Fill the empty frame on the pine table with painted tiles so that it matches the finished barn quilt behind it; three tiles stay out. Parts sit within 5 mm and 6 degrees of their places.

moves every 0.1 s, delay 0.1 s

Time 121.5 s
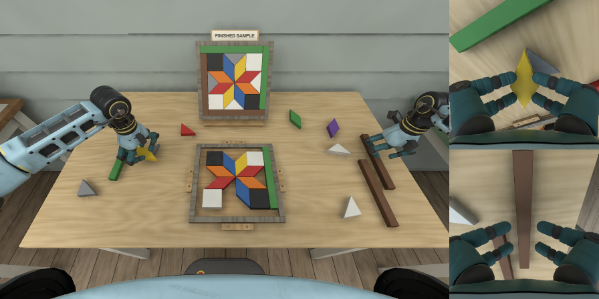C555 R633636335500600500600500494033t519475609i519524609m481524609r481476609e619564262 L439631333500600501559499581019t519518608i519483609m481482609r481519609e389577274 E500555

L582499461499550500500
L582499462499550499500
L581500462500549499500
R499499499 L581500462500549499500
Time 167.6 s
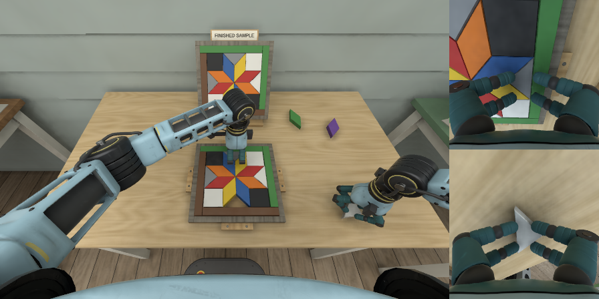C555 R593641290500600499581500441016t519485608i519517609m481517609r481485609e626548232 L508635338500600500500500600023t519520609i519480609m481481609r481519609e443582297 E500555

R499493499 L476472491
R498489499m500492495 L464464487
R496485500500497499500t500504498i500492495m500492495r500507496 L450469483
R492482501500495500500 L438481479e439497490
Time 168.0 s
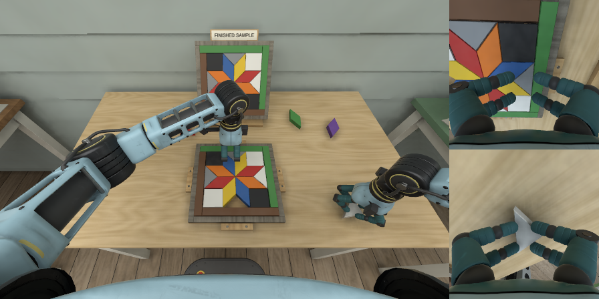C555 R592639290500600499581500441015t519485608i519516609m481516609r481485609e625547231 L501626335500600501500499600024t519520609i519480609m481480609r481520609e432581297 E500555

R486480503500490500500 L430493476e432498482
R479480504500485500500 L425498474
R470485506500478500500 L424500473
R462492508500473500500 L424500473
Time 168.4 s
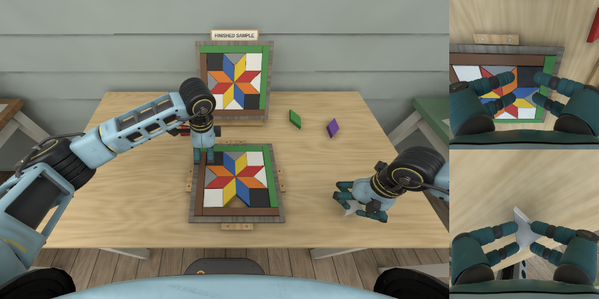C555 R588633291500600500587500451015t519485609i519516609m481516609r481485609e626548233 L479623329501600501500499600024t519520609i519480609m481480609r481520609e410580290 E500555

R455497509500467500500 L424500473
R448499510500462500500 L424500473
R442499509500458500500e490537546 L424500473
R438499508500455500500e485537551 L425500473
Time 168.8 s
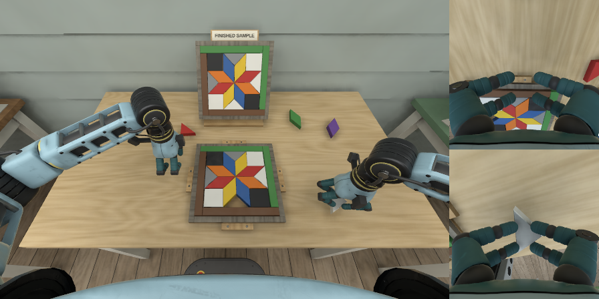C555 R574632294500600499599499486015t519485609i519516609m481516609r481485609e625558244 L455623321501600501500499600024t519520609i519480609m481480609r481520609e389576276 E500555

R436499506500453501500 L425500474
R435499505500453501500 L426500474
R436500503500453501500 L432498476
R435500501501453501500 L441497479
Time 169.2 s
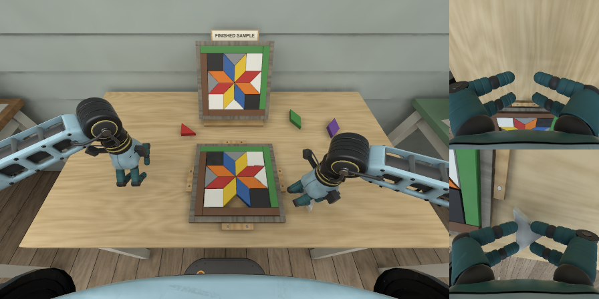C555 R554632297500600499593500537015t519485609i519516609m481516609r481485609e618569261 L432624313501600500500500600024t519520609i519480609m481480609r481520609e376565257 E500555

R435500499501452501500 L456497484
R436500497501453501500 L471499489
R438499496500454501500 L484500494
R441500495500456501500 L492500496
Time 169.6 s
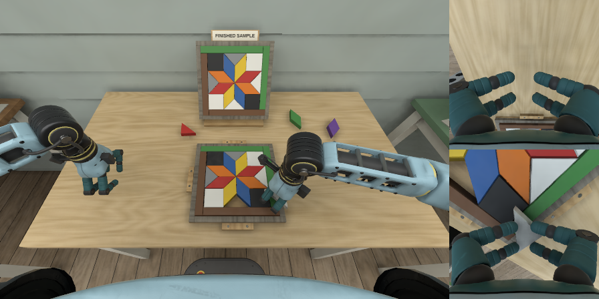C555 R533632297501600500562500579015t519485609i519516609m481516609r481485609e604577277 L418623309500600500500500600024t519520609i519480609m481480609r481520609e372557248 E500555

R447500494500460501500 L497500498
R453501493500465501500
R461501493501472501500
R469502493501477501500
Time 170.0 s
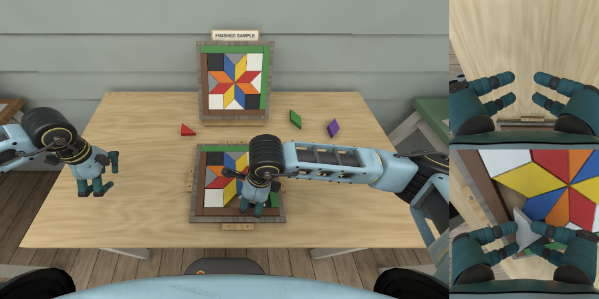C555 R516632296501600499522501598015t519485609i519516609m481516609r481485609e590580287 L417623308500600500500500600024t519520609i519480609m481480609r481520609e372556247 E500555

R478502495501484501500
R487502496500489500500
R493501498500494500500
hold
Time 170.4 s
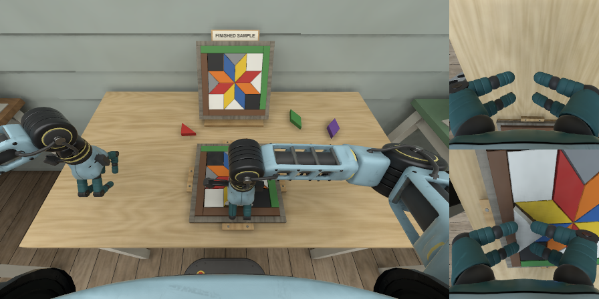C555 R509633295501600500504500600015t519485609i519516609m481516609r481485609e585581290 L417623308500600500500500600024t519520609i519480609m481480609r481520609e372556247 E500555

R499500499
hold
hold
R501500499
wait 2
R501500499
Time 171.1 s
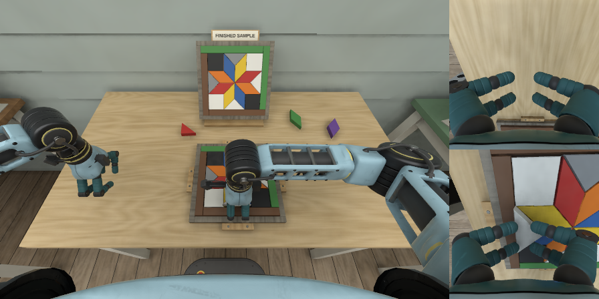C555 R508633295501600500502500600015t519485609i519516609m481516609r481485609e584581290 L417623308500600500500500600024t519520609i519480609m481480609r481520609e372556247 E500555

hold
R502501499 L502499499
Ri500492494m500492494
hold
R502500499 L502500499
hold
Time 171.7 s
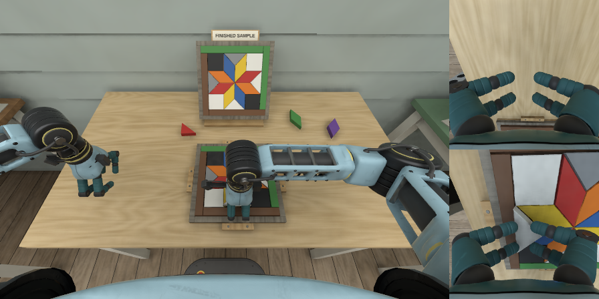C555 R508634295501600500502500600015t519484609i519516609m481516608r481485609e584581290 L417623308500600500500500600024t519520609i519480609m481480609r481520609e372556247 E500555

hold
L501499499
R501500499498499500500
R502501498494499500500
R502503498493500501500
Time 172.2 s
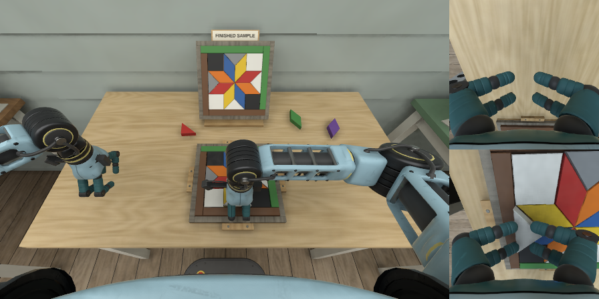C555 R509634295501600498502502600015t519484609i519516609m481516608r481485609e585581290 L417624308500600500500500600024t519520609i519480609m481480609r481520609e372556247 E500555

R501504498494500501500
R501505499
R501506499
R501506499
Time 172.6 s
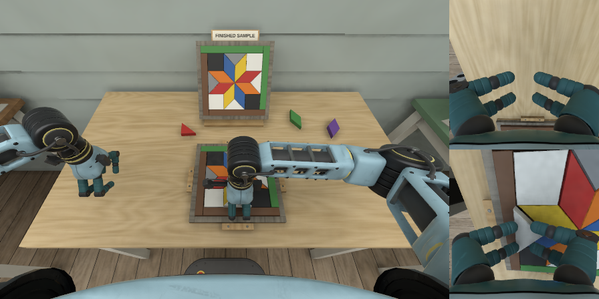C555 R509635294500600492502508600015t519484609i519516609m481516608r481485609e585582289 L417623308500600500500500600024t519520609i519480609m481480609r481520609e372556247 E500555

R501505499
R501505498
R501504498
hold
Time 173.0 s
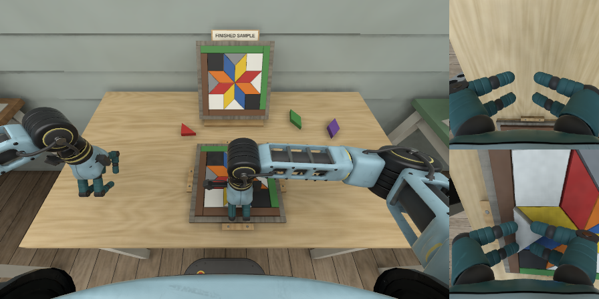C555 R509637294500600492502508600015t519484609i519516608m481516608r481485609e585582289 L417624308500600500500500600024t519520609i519480609m481480609r481520609e372556247 E500555

hold
hold
hold
R501501498504500500500t500502499i500496498m500496498r500504498
R501500498508500500500t500499500i500499500m500499500r500499500
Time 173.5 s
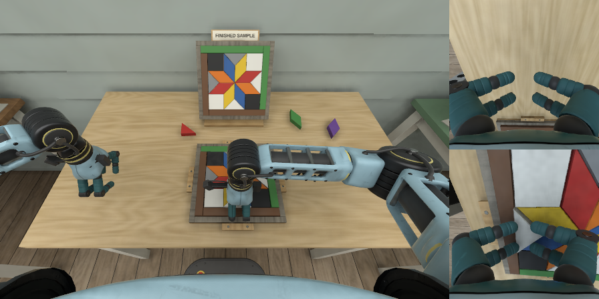C555 R509637294500600493502507600015t519484609i519516609m481516608r481485609e585582289 L417624308500600500500500600024t519520609i519480609m481480609r481520609e372556247 E500555

R501499498508500500500t500498500i500502500m500502500r500498500
R500496498t500495500i500505500m500505500r500495500
R500492498t500491501i500510501m500510501r500490501
R502488499t500480511i500521512m500521512r500479511
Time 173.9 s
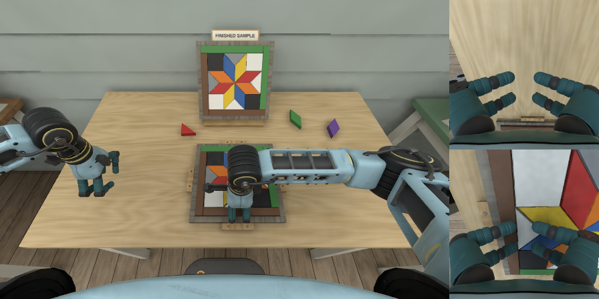C555 R509637294500600500502500600025t519479609i519521609m481521609r481480609e585582289 L417623308500600500500500600024t519520609i519480609m481480609r481520609e372556247 E500555

R507485501501501500500i500518511m500517511
R515482503500502500500i500512508m500512508
R527473504500504500500
R538467506500505500500
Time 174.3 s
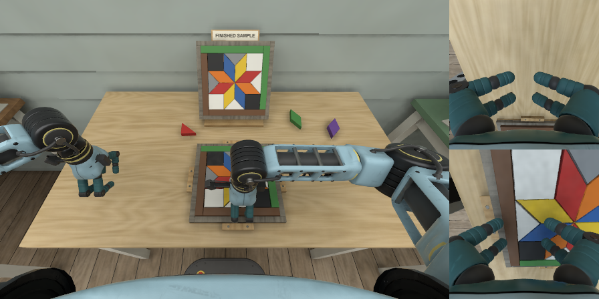C555 R513631295500600500504500600059t519463620i519537620m481537620r481463620e589579288 L417624308500600500500500600024t519520609i519480609m481480609r481520609e372556247 E500555

R550471507500507500500
R559483507500508499500
R565493505500509499500
R567498503500509499500
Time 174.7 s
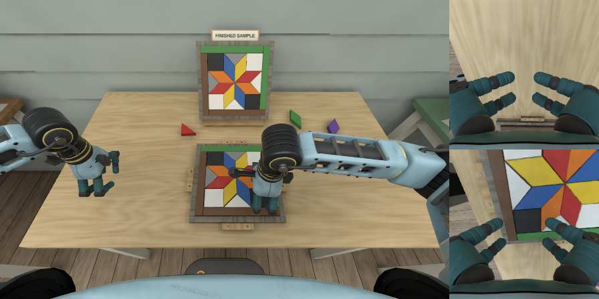C555 R529624297500600501512499599059t519462620i519538620m481538620r481462620e604572280 L417624308500600500500500600024t519520609i519480609m481480609r481520609e372556247 E500555

R567499500499509499500
R567500498499509499500
R566500496500509499500
R565500493500509499500
